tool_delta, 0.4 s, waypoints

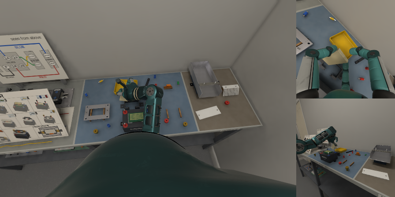R -119 639 458, -36 62 70, 90 1 44, 43, tips 0 -35 152, 18 10 149, -30 17 152. Base. Camera 1648, 0 86 52, 100 0 0

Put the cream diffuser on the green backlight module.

R471524464494474585485t500510498i500500500m513491496 B500500500
